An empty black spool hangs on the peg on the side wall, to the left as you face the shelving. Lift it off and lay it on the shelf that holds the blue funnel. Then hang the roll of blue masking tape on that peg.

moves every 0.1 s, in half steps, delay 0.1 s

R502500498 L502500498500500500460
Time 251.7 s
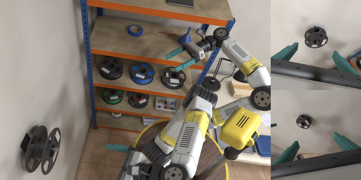C551 R562677436415541467476527593110e657663380 L487676310422552534536493593110e577655365

L492504500498504500460
L479510505494512499460
L463518508491520498500
L452524513487528499500
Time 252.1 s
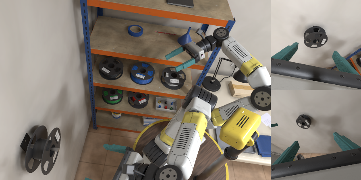C551 R562677436415541466476527593110e657663380 L483678312425554539544496590091e574654361

L444526515485532499460
L442528515484534500469
L442528515484534500500
L442528515485534499500
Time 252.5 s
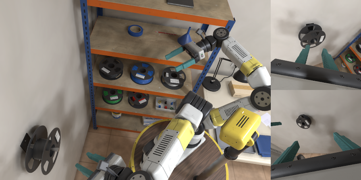C551 R562677436415541466476527593110e657663380 L470684315437560549565506576040e565652351

L442528515485532499500
L442528515484532500500
L442526515484534500500
L443528513484534500500
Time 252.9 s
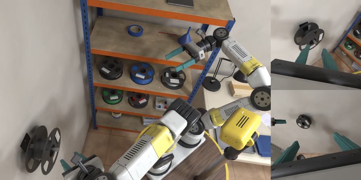C551 R562677436415541466476527593110e657663380 L459689318450566555580512558040e555652344

L443528513485532499500
L443528513485532499500
L443528513484534500500
L443528513484534500500
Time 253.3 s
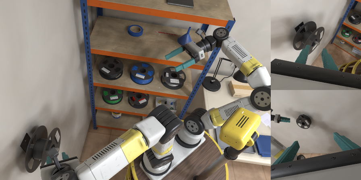C551 R562677436415541467476527593110e657663380 L444697322467575558594517531040e535655336

L445526510486532501500
L447526510486530501500
L457522508487526499500
L469514507490520500500
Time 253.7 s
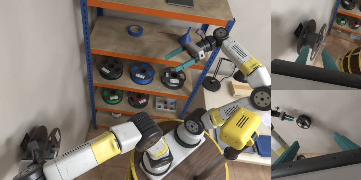C551 R561677436415541467476527593110e657663380 L433702324480581556598519509040e523659332

L484508504494512501500
R504498499
L502498500
hold
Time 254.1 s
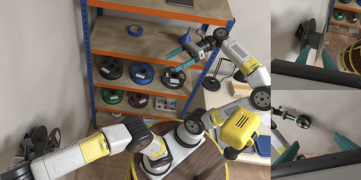C551 R561677436415541467476527593110e657663380 L430704325484583554598519501040e516662331

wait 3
L505498497
L507496496
hold
hold
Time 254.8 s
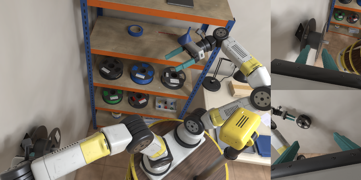C551 R561677436415541467476527593110e657663380 L430703325484583554598519501040e516662331

L502502502
L505516511499504494500
L507532521499508486500
L506542527498512482500
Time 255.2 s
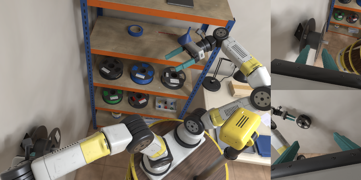C551 R562677436415541467476527593110e657663380 L430706326487583554599516499040e514663331

L507546529498512480500
L506540527498510482500
L507532521499508486500
L505516511
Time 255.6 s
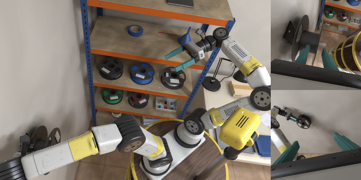C551 R561677436415541467476527593110e657663380 L431715332503585553600502491040e508665332

L505504503500502498500
hold
L502498500500500500460
L502498500
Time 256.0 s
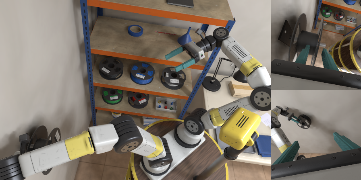C551 R561677436415541467476527593110e657663380 L431717333506585553599499489040e508666332

hold
hold
hold
hold
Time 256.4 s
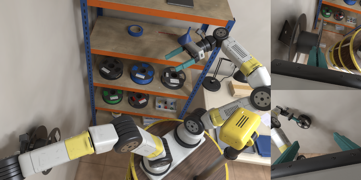C551 R561677436415541467476527593110e657663380 L431717333506585553599500489003e508666332

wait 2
L516484496
L534472494500502502500
L560474493
L584486491
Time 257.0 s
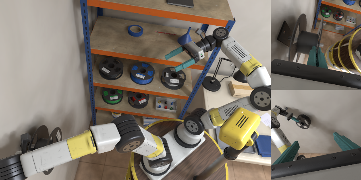C551 R561677436415541466476527593110e657663380 L434714333506585553599500489003e510664332

L596494489
L598496490
L595496503501500496500
L591496522502498491500
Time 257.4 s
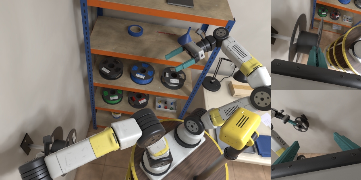C551 R561677436415541466476527593110e657663380 L456713331506585553599500489003e532655336

L572494557503498487500
L554492586502498483500
L543492599503498479500
L541492601505496478500
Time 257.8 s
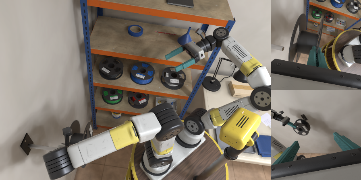C551 R562677436415541467476527593110e657663380 L469712343512583554599492490003e542653339

L541492601505496478500
L543492601507498478500e520496514
L545492601507498476500
L545492601506496474500
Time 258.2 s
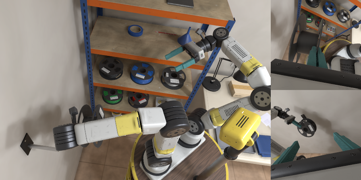C551 R562677436415541467476527593110e657663380 L478711365525578557597475492003e547652342

L547492600506496472500
L549492600508496472500
L549492600507496470500
L551492599507496468500
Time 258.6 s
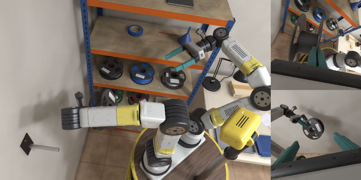C551 R562677436415541467476527593110e657663380 L489710390540568561588454493003e549652343

L551494599509496465500
L551494597509496465500
L553494597507496466500
L553494597507496466500
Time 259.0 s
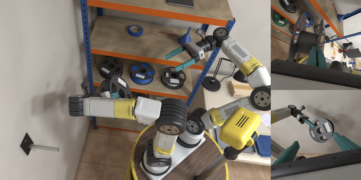C551 R562677436415541467476527593110e657663380 L499709409553555565576435493003e546652344

L551494597507496466500
L549496598504494464500
L551498597504494464500
L550498595503494467500
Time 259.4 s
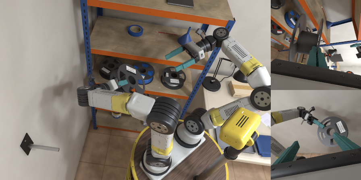C551 R562677436415541467476527593110e657663380 L512709434564535568554416493003e538653346

L546498596501494467500
L545500599501494467500
L545502599499494469500
L545502599498492472500
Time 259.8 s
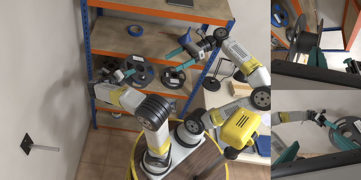C551 R562677436415541467476527593110e657663380 L521709452568521570535407494003e530655349

L545502599498492474500e440520534
L543504599499494476500e437526541
L540504597498494480500e442528550
L543504599498494482500
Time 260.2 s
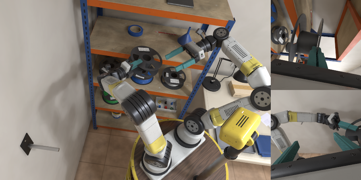C551 R562677436415541467476527593110e657663380 L532711477568508573515401498003e515660360

L543504599498494484500
L545506599499494488500
L546506596498496490500
L546506596500496492500
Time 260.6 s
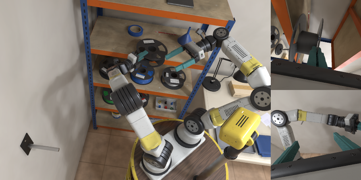C551 R562677436415541467476527593110e657663380 L542712499566503575504400500003e506667374

L546506596
L544508597501496496500
L544508595
L541508589
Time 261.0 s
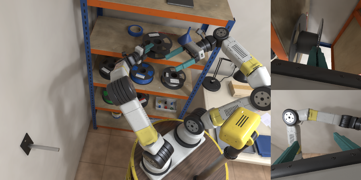C551 R562677436415541467476527593110e657663380 L552714520565501576500400501003e503676391

L530504571
L519502549
L508500525
hold
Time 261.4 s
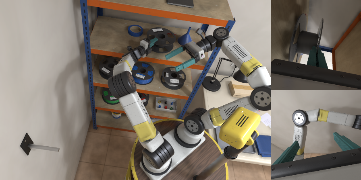C551 R562677436415541467476527593110e657663380 L559716533565501576501400501003e505681401

hold
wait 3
L497498497
L495498497
hold
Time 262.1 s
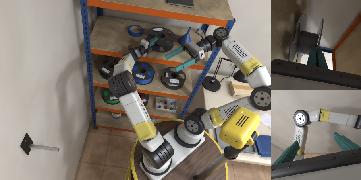C551 R562677436415541466476527593110e657663380 L558716534565501576501400501003e504682401

hold
hold
L501508496
L503518495502500500500
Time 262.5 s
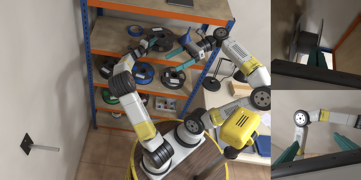C551 R562677436415541466476527593110e657663380 L558717534565501576501400501003e504682401

L505522495
L503520497
L502512498
L501502496502500500500
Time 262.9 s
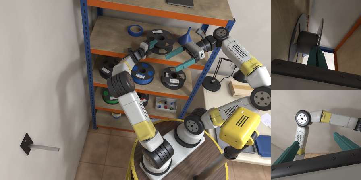C551 R562677436415541466476527593110e657663380 L559721534565500576500400500003e503684402

L501500496502500500500
hold
L500498498
hold
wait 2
